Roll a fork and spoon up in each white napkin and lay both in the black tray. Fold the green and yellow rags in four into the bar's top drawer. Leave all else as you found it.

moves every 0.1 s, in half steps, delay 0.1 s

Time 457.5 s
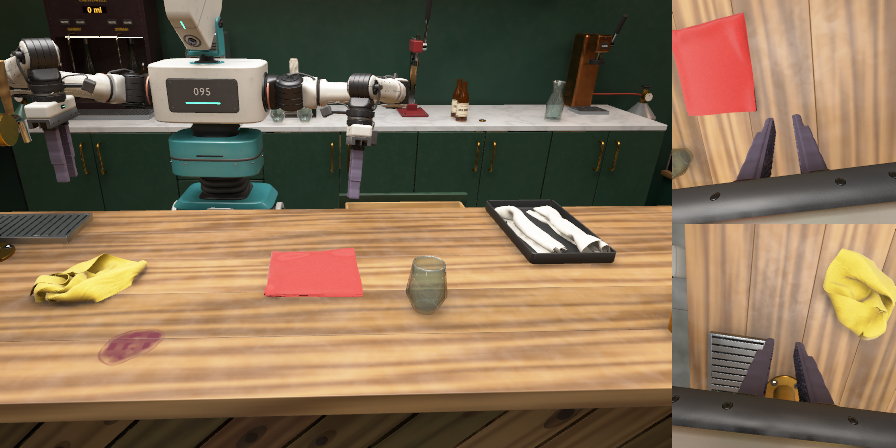C524 R349593518500600500505500400029e303545573 L511611538492596474495526596025e545561623

L423494454485530499500
L421494455484530499500
L417494456485530499500e487506448
L415494456486530501500
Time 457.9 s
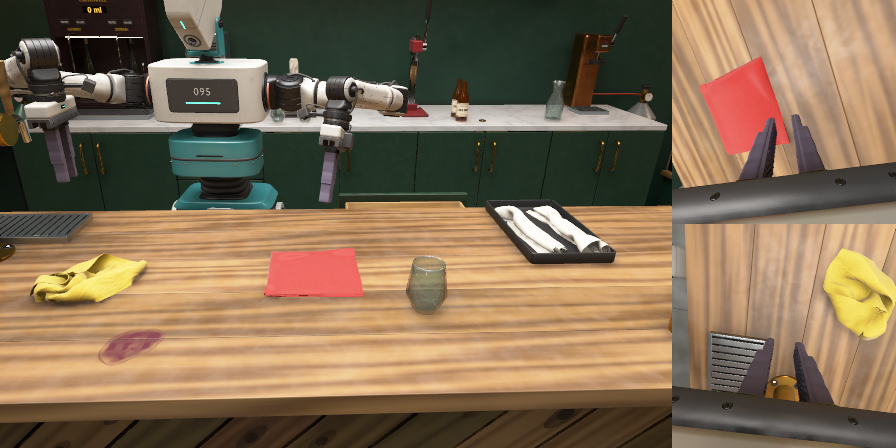C524 R349593518500600500505500400029e303545573 L494610528485593467518536592022e543564612

L417494456486530501500
L416498460485530499500
L412496459485530499500
L410496461485532499500
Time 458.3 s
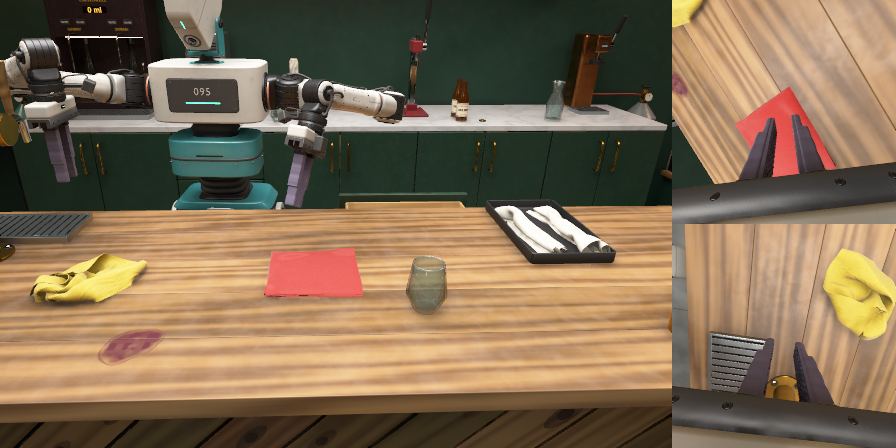C524 R349593518500600500505500400029e303545573 L475609518478589461538545581022e538567599

L410494461485532499500
L408496462486530501500
L414496467486528501500
L447498480492516500500
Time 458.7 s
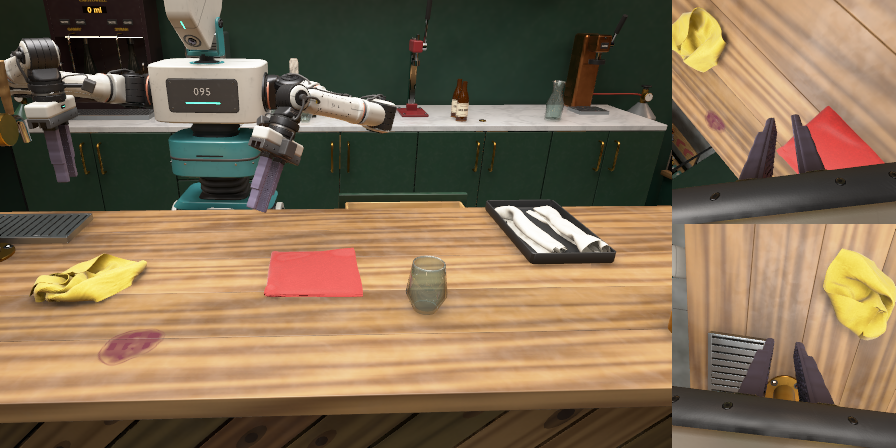C524 R349593518500600500505500400029e303545573 L454608509468585459556552564022e530570585

hold
L500498500
hold
L494500499498502500500
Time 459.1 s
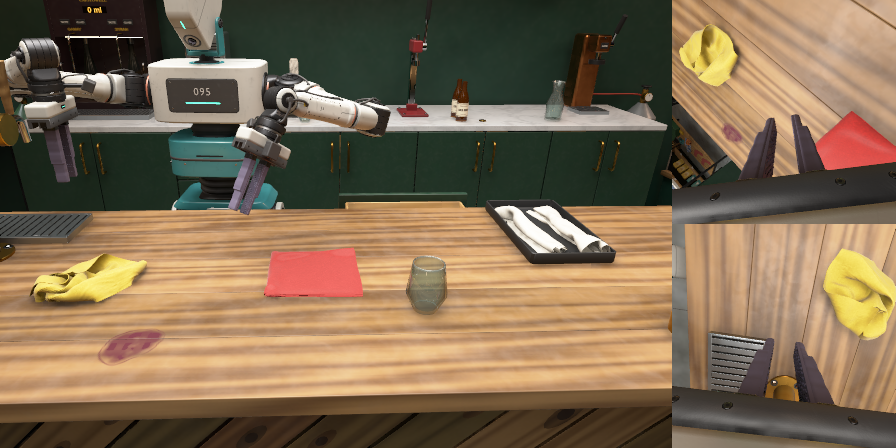C524 R349593518500600500505500400029e303545573 L448608507466584458561554558022e526571581

L463500491491512498500e487498484
L431498482485522495500e468498466
L420498478482526493500
L420498478482528493500
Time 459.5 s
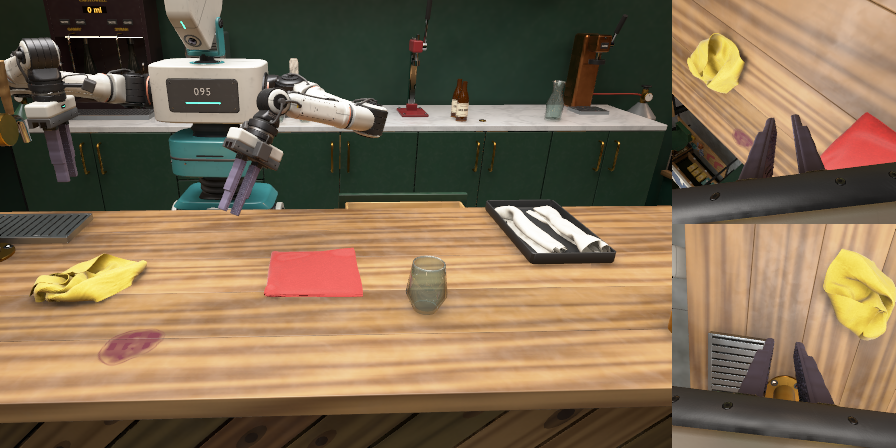C524 R349592518500600500505500400029e303545573 L440607505463582456567556549022e523571578

L424498479482528493500
L427498480482526493500
L429498480481526496500
L432498477481528496500
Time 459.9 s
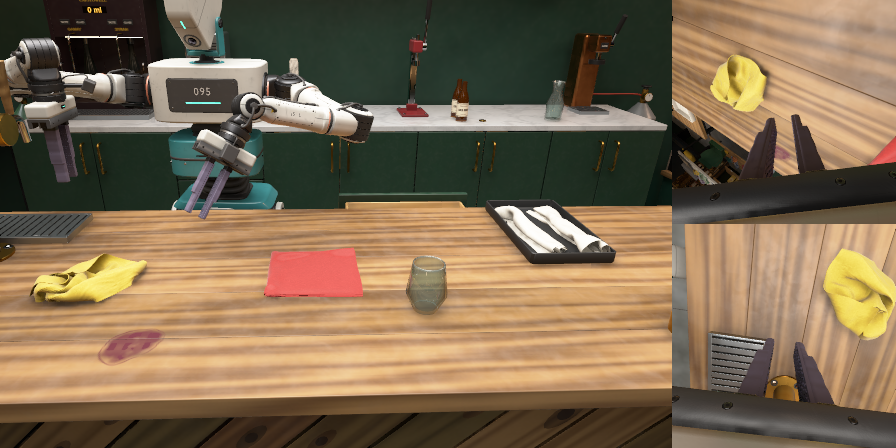C524 R349593518500600500505500400029e303545573 L422607500458578454578557526022e513572569

L434500479482528493500
L436498478482526493500
L440498478480526494500
L443500479481528496500
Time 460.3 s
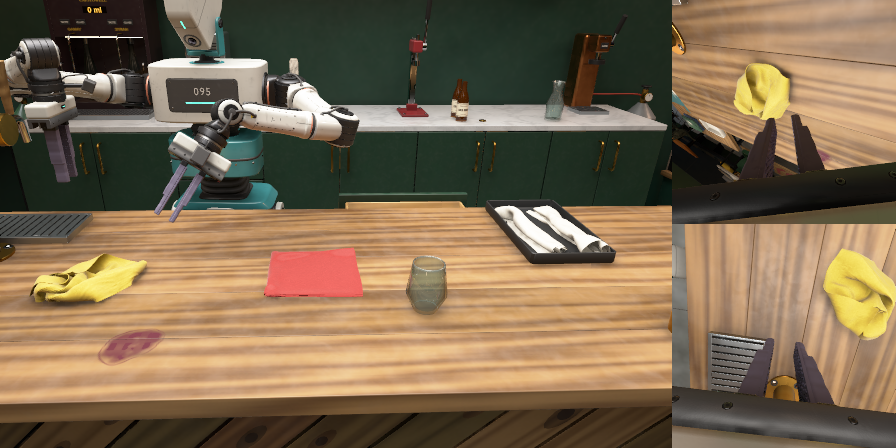C524 R349593518500600500505500400029e303545573 L408607495452574453584555501022e503573564

L447500478483528495500
L449500478482526493500
L450500477482526493500
L453502479483524495500
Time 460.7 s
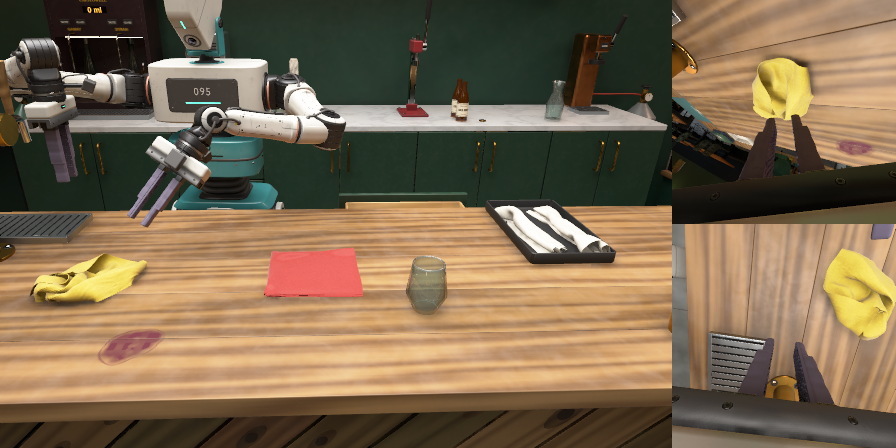C524 R349593518500600500505500400029e303545573 L395607490445570454584549476022e495574560

L457508478488516500500
L459516478495506507500
L460526475500500510500
L464534475500500510500
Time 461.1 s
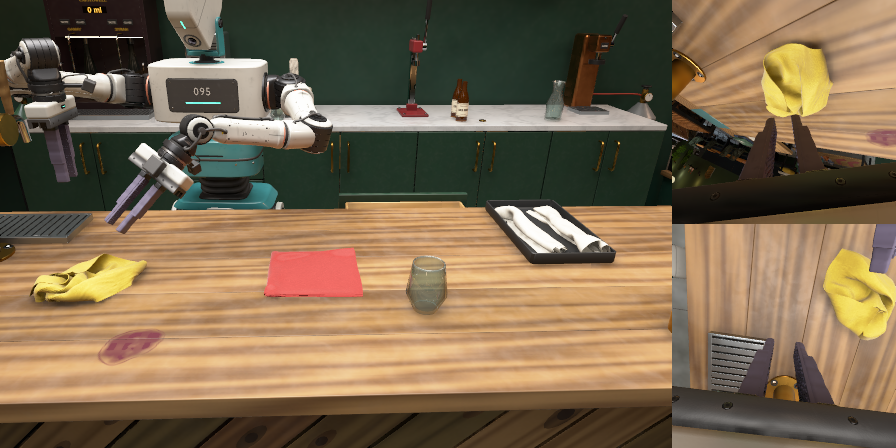C524 R349593518500600500505500400029e303545573 L385609485440566455580547461022e487576558

L469540476498500509500
L473540477498500509500
L483526485
hold
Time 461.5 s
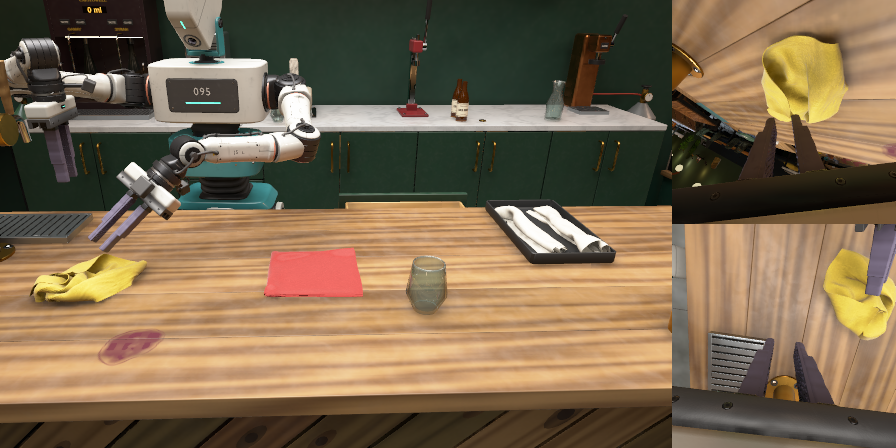C524 R349593518500600500505500400029e303545573 L378617480435562455576552461022e479582557

hold
hold
L492512489
L480524480
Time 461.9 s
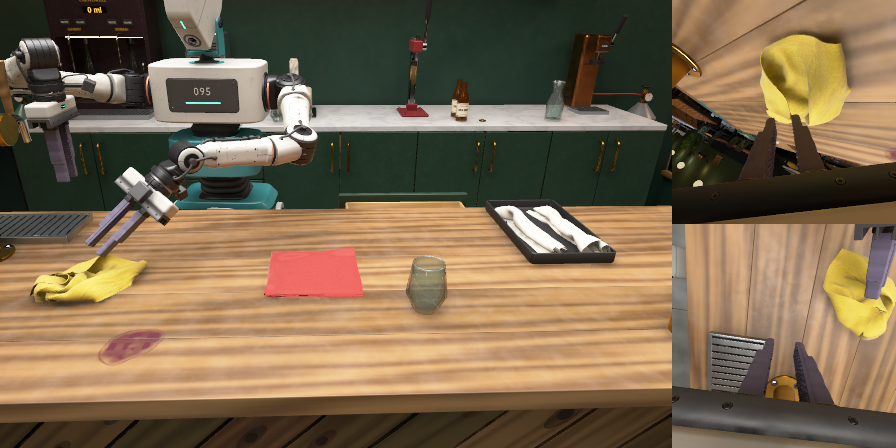C524 R349593518500600500505500400029e303545573 L377618479435561455576552461022e478582558

L473530477
L475530477
L473528477
L473524477
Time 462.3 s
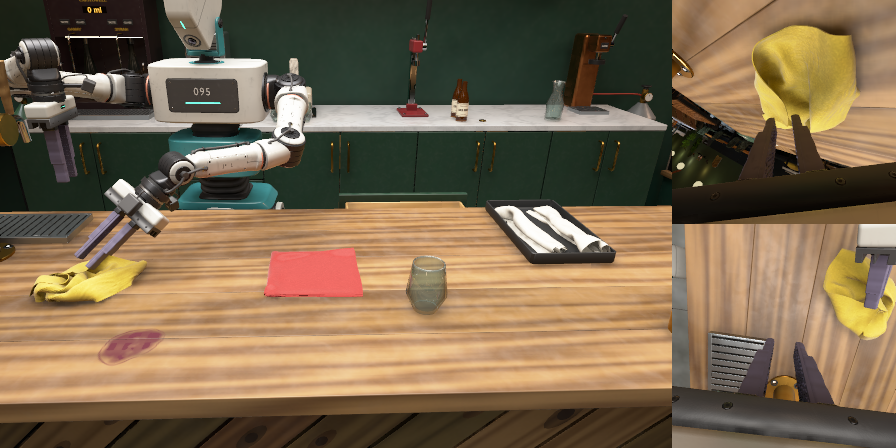C524 R349593518500600500505500400029e302545573 L372624474435561455576552461022e469584557

L476518484
L484512491
L491506494
L493504495
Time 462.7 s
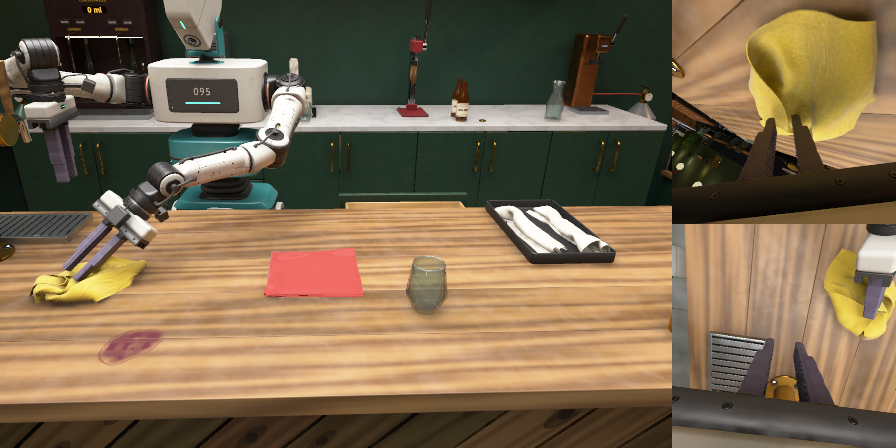C524 R349593518500600500505500400029e303545573 L367629471435561455576552461022e460584558

hold
hold
hold
L496500499
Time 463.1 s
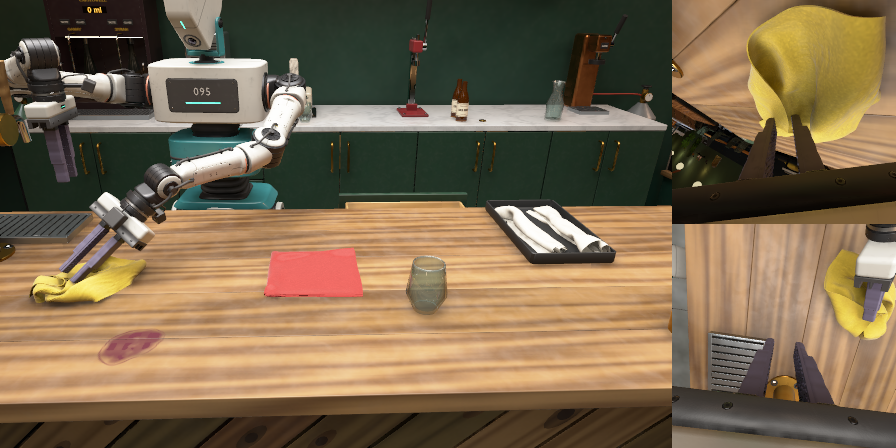C524 R349593518500600500505500400029e303545573 L366629470435561455576552461022e458584558

L488500500
L484498501
L488498500
hold
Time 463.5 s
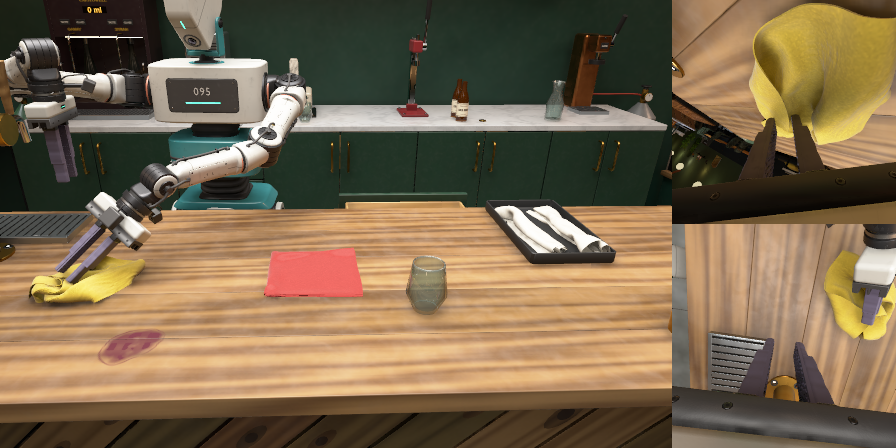C524 R349593518500600500505500400029e303545573 L363629470435561455576552461022e456584558

L498500500
hold
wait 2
L506502507
L509506514
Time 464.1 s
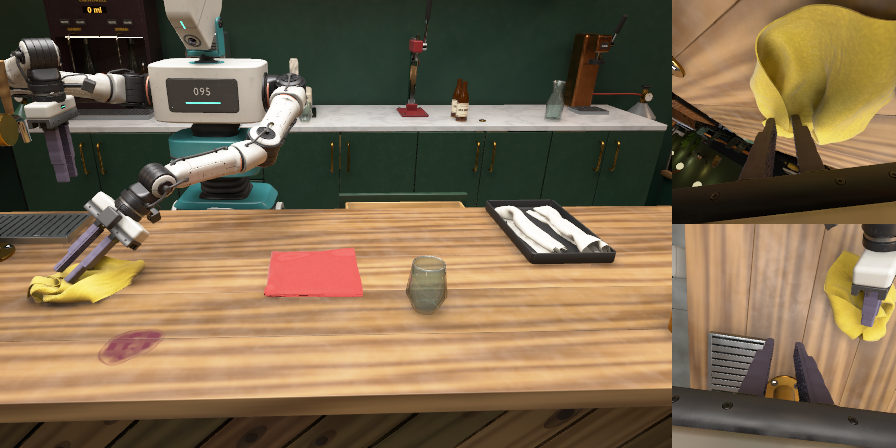C524 R349593518500600500505500400029e302545573 L363629471435561455576552461022e455584558

L507508515
L501508514e518502498
L498510513
L500508508
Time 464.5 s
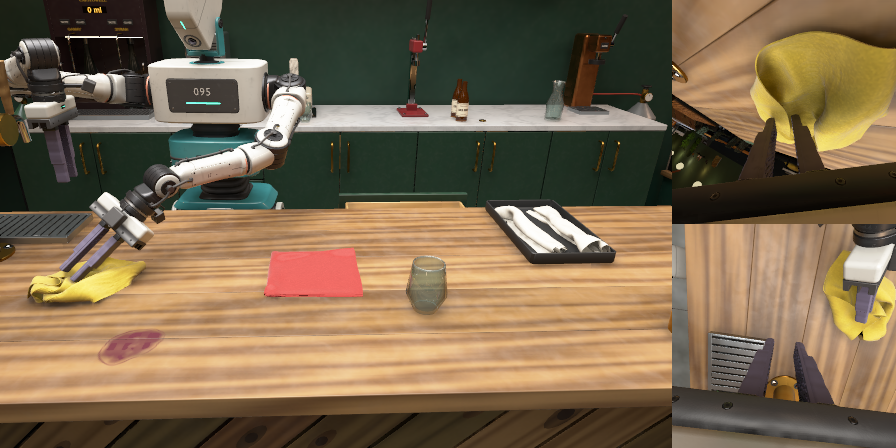C524 R349593518500600500505500400029e303545573 L364631474435561455576552461022e460585558

hold
L498502502
hold
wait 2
L496496503500500500508
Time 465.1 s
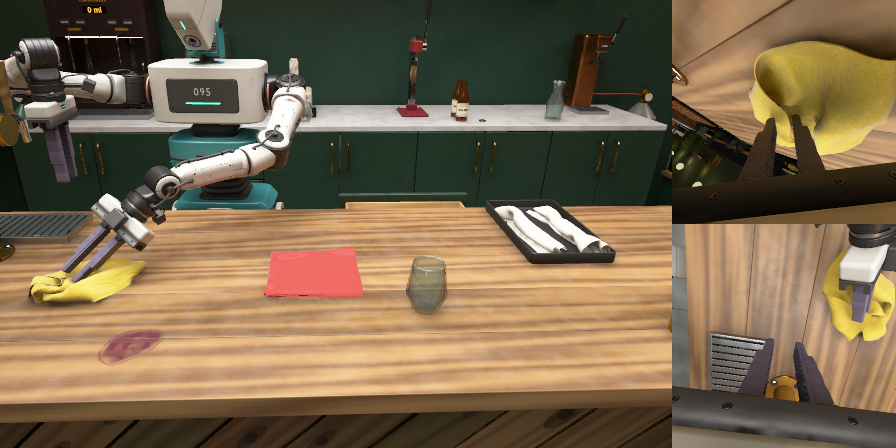C524 R349593518500600500505500400029e303545573 L364631475435561455576552461022e461586558

L493494504500500500516
L491494504
L493496504500500500524
L496496503
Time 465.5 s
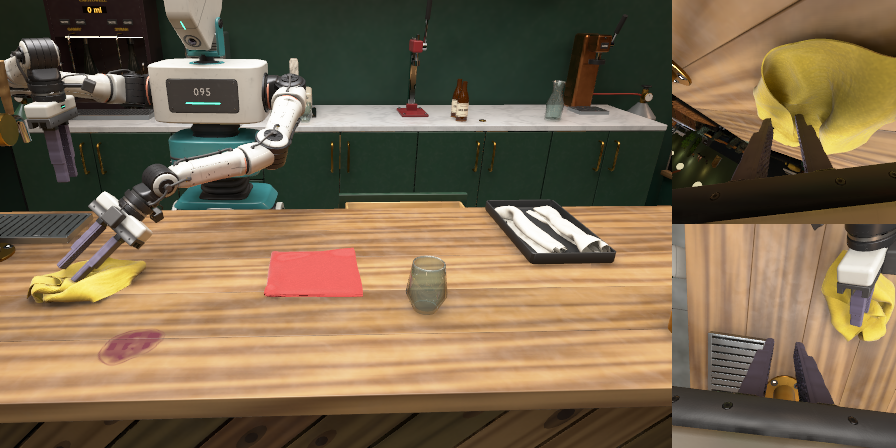C524 R349593518500600500505500400029e303545573 L362630475435561455576552461043e460585558

L498498500
hold
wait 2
L498498500500500500495
L498498500500500500490
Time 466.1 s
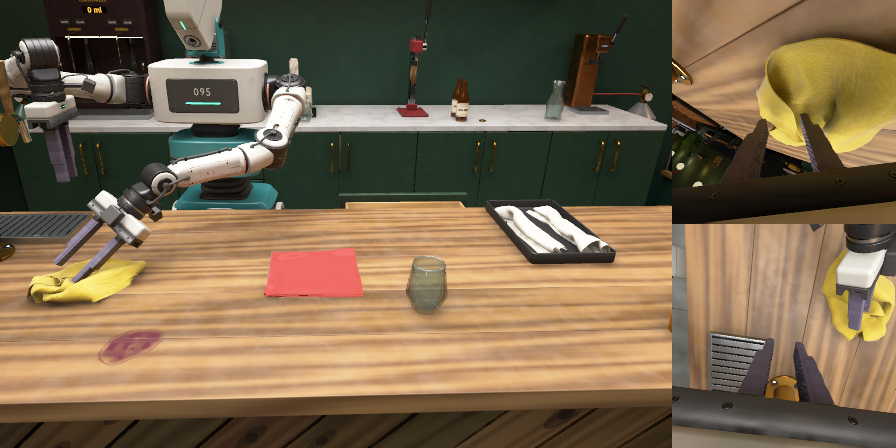C524 R349593518500600500505500400029e303545573 L362630476435561455576552461046e460585558

L498498500
L498500502500500500485
L496498503
L496500501500500500495
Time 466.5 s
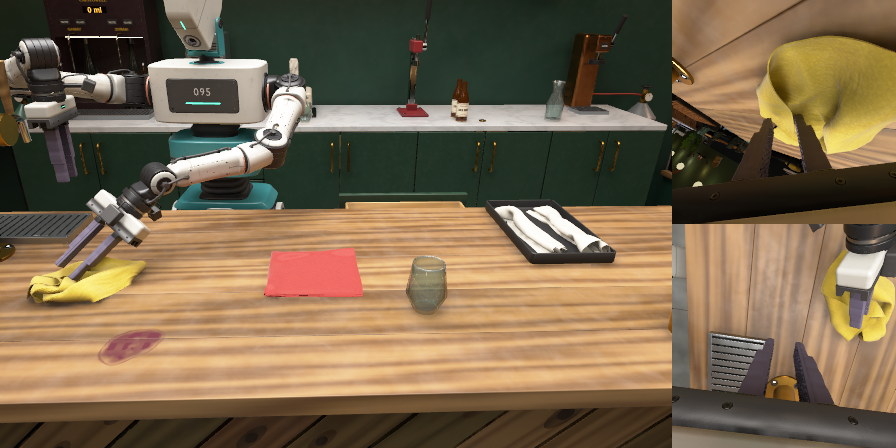C524 R349593518500600500505500400029e303545573 L361630476435561455576552461031e460585558

L496498501
L496498501500500500493
hold
L496500501500500500494
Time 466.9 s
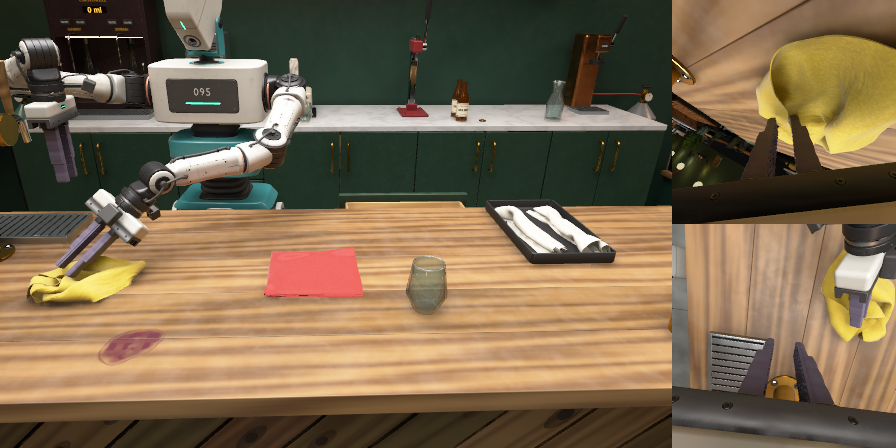C524 R349593518500600500505500400029e303545573 L361629476435561455576552461019e459585558

L494500501
L494500501500500500495
L496498501
L496498501
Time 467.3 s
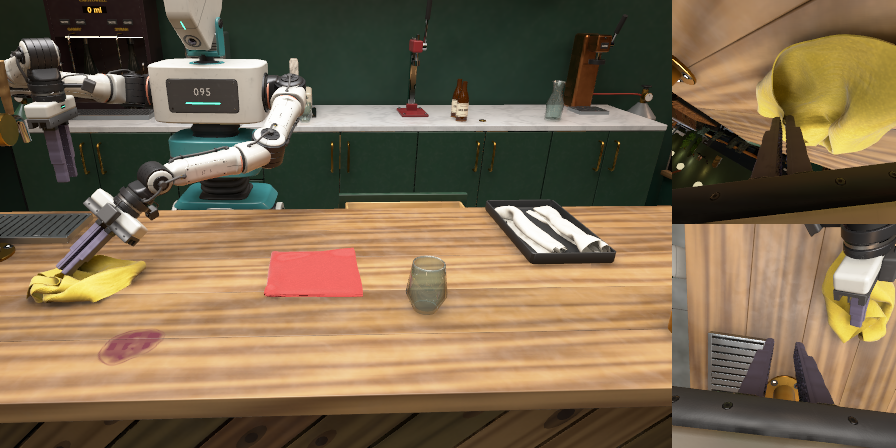C524 R349593518500600500505500400029e303545573 L360629476435561455576552461007e458585558

hold
hold
L500500500500500500495
hold
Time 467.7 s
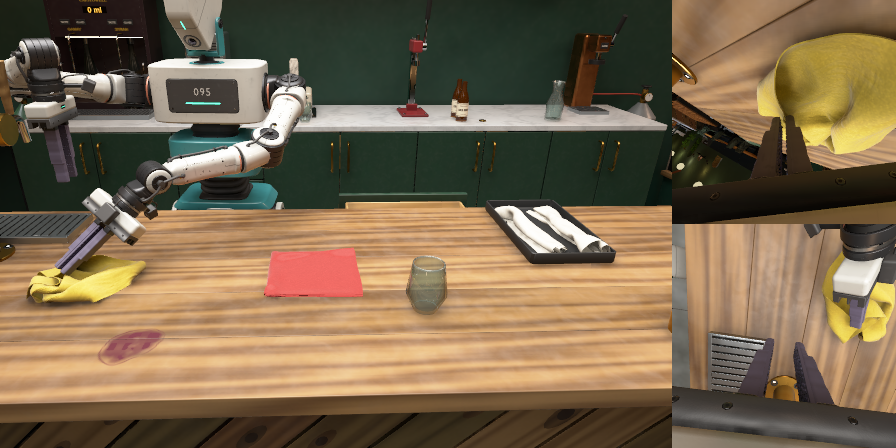C524 R349593518500600500505500400029e303545573 L359629476435561455576552461007e458584558

hold
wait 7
L500492502
L502482502502498500500
L505476503
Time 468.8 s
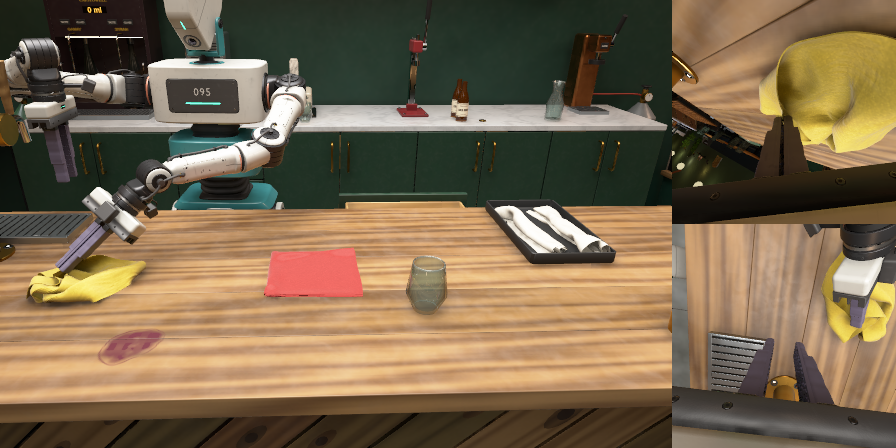C524 R349593518500600500505500400029e303545573 L359628477435561455576552461002e458584558

L507474505
L511470506504494501500
L515466505509486502500
L518464509511484502500
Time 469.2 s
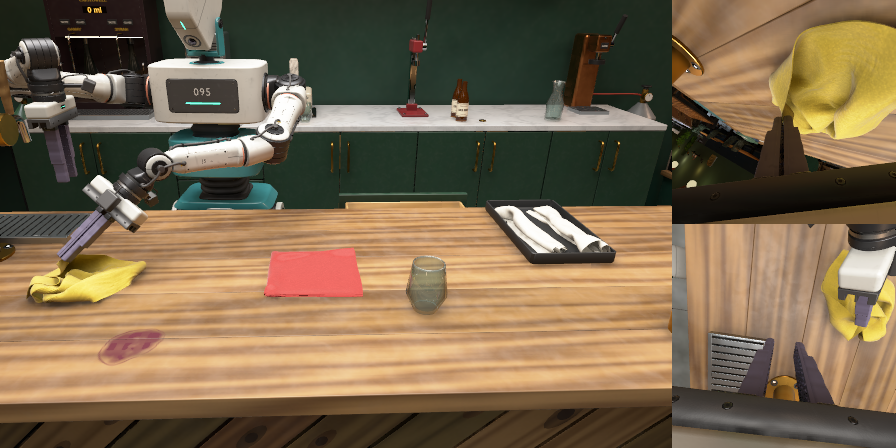C524 R349593518500600500505500400029e303545573 L361621478437562454577553466002e461581557

L520462510509484502500
L523460512509484502500
L527458513510484500500
L528458515510484500500e524468495
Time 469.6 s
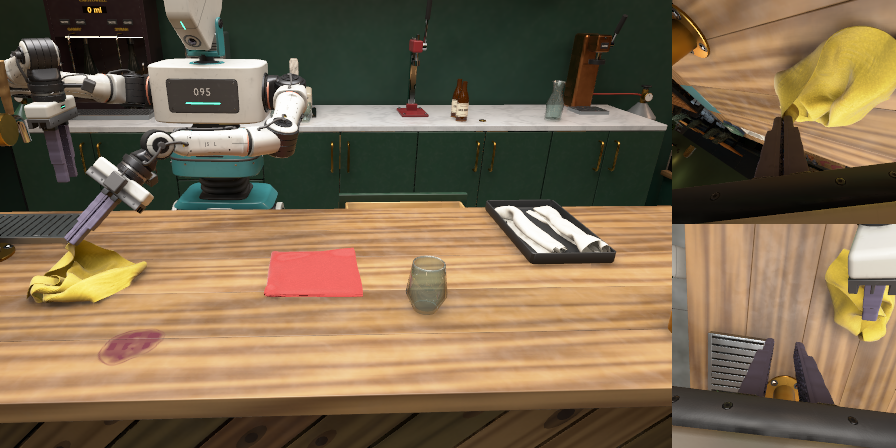C524 R349593518500600500505500400029e303545573 L366613480442565451580557480002e467577555

L528460515511484502500
L527460513509482504500
L529460512507480507500
L531462514506478509500
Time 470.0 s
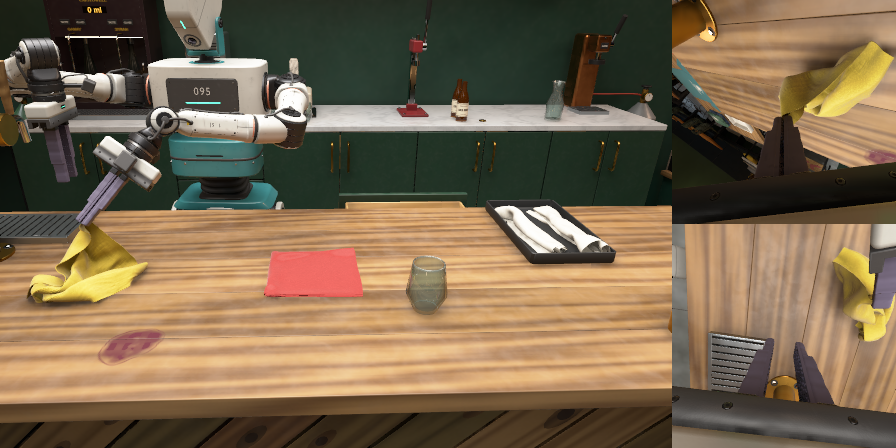C524 R349593518500600500505500400029e302545573 L372603483447567448580559494002e472571555

L533462514506478509500
L535462513507478507500
L536464515507478507500
L536466517508478509500
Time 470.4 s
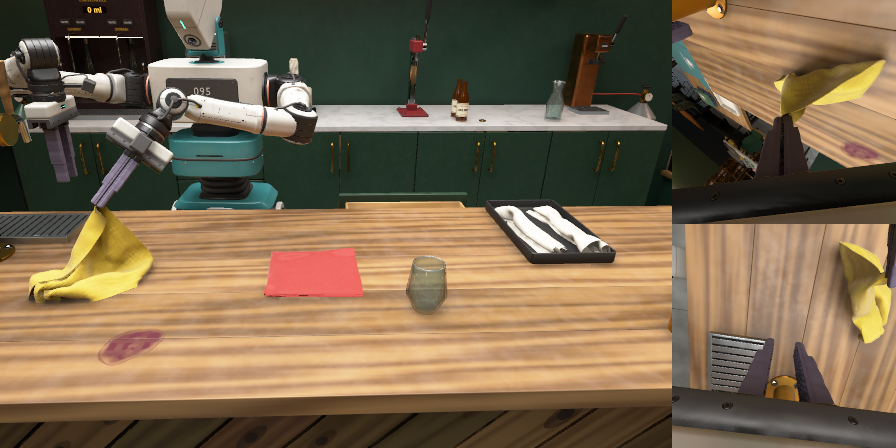C524 R349593518500600500505500400029e302545573 L380595486452566442576564511002e478569555

L538464517508478509500
L536464517507480507500
L536464517506478507500
L536464517506478509500
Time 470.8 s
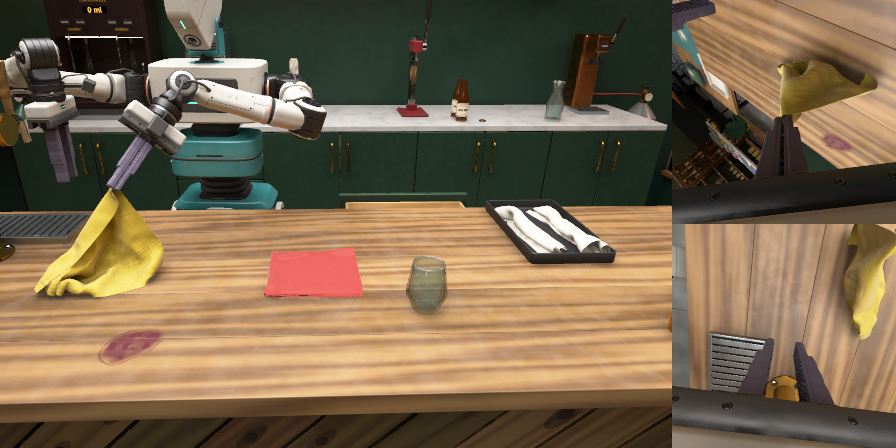C524 R349593518500600500505500400029e302545573 L388587490458566438569568526002e484566556

L538464517508478509500
L538462517506480507500
L536462515501480506500
L536462515499482506500
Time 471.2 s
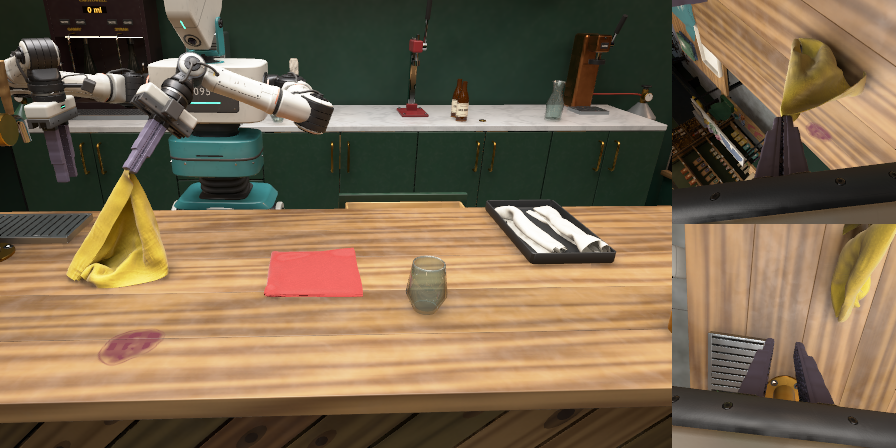C524 R349593518500600500505500400029e302545573 L397579494464566434559571539002e488563557

L536464517499482506500
L538464517501480506500
L536462517501480506500
L536462517499482506500
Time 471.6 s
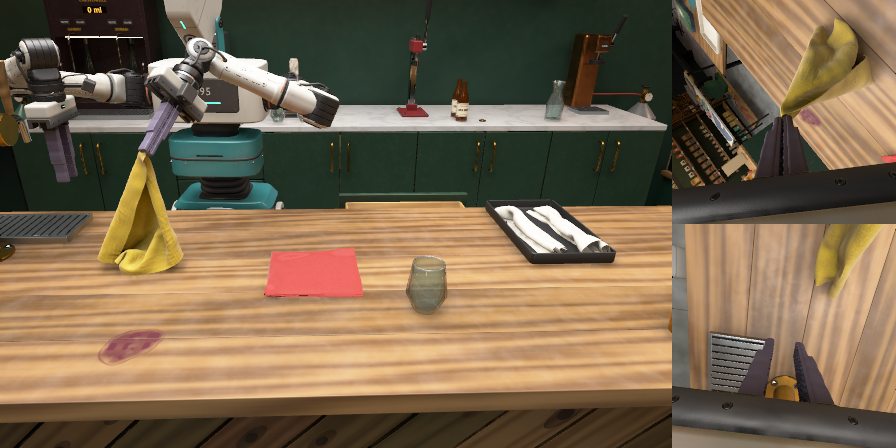C524 R349593518500600500505500400029e302545573 L405570498471564429549574547002e491559558

L538464517499482506500
L536464517500480508500
L536464517500480508500
L536462515499482506500e512472508
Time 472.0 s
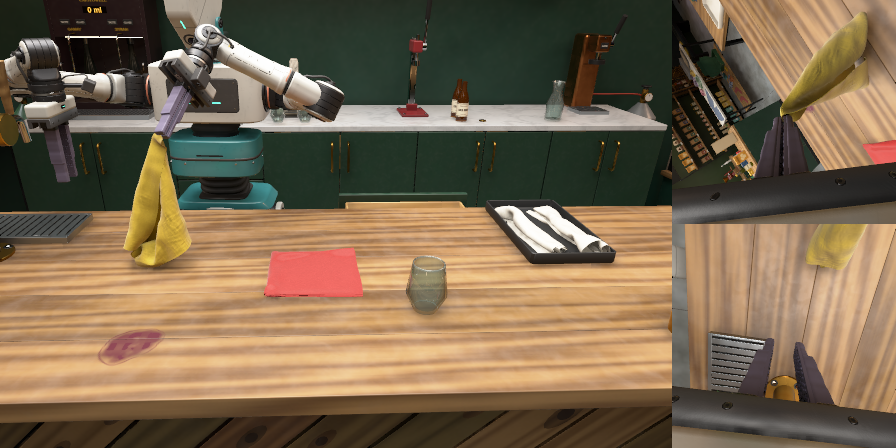C524 R349593518500600500505500400029e302545573 L413562502478562425537577553002e494555559

L534464516501482506500
L534464516499482504500
L533464514496484503500
L531464512494486501500
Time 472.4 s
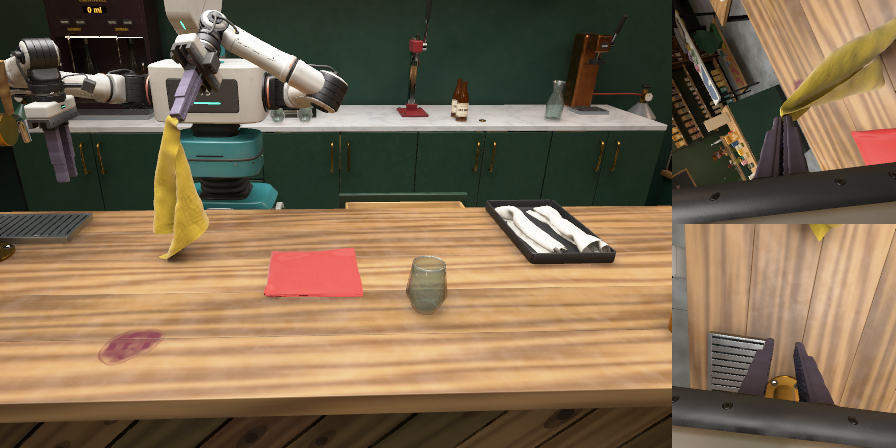C524 R349593518500600500505500400029e303545573 L421554505485561422527579556002e496550560

L531464512494486501500e508468511
L531464512495484503500e514454518
L531464514496484503500e514452520
L531464514496484501500e515454522
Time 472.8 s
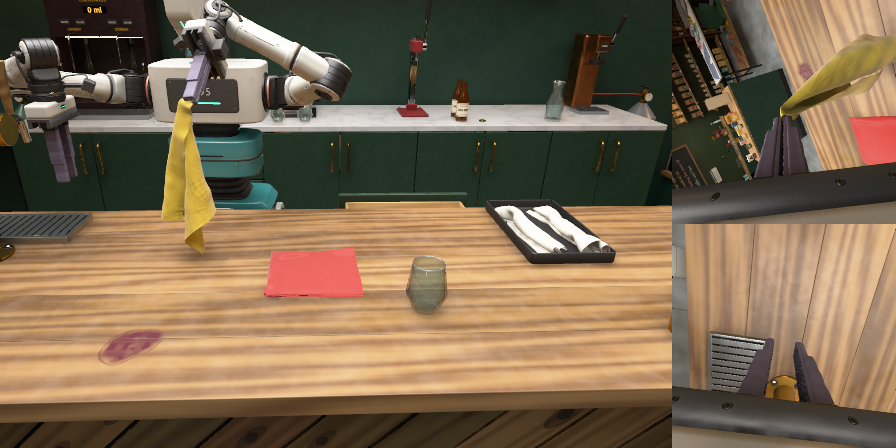C524 R349593518500600500505500400029e303545573 L428546508494557418519581555002e499543563

L529466512496486501500e515456523
L529466510495486503500e513456526
L526466509495486503500e509460523
L516480507e505476513
